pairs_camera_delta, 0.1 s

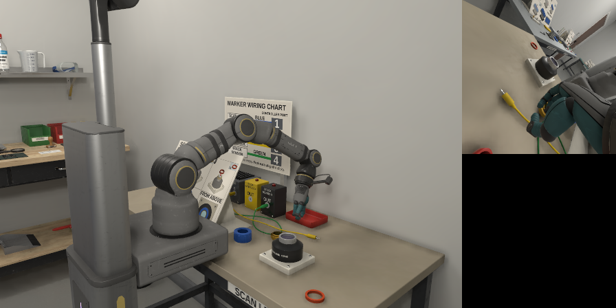R 234 221 1247, -3 97 22, -49 18 -85, 6, tips 15 26 90, 15 53 92, 5 36 62. Base. Camera 531, 0 -98 -21

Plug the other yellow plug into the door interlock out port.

position x=+16 y=+31 z=-13 rotation rx=-1.3 ry=+5.3 rz=+1.6 grip=-1 thumb thumb_x=+0 thumb_y=+0 thumb_z=+0 index index_x=+0 index_y=+0 index_z=+0 middle middle_x=+0 middle_y=+0 middle_z=+1 | base forward=+0 left=+0 turn_left=+0.0
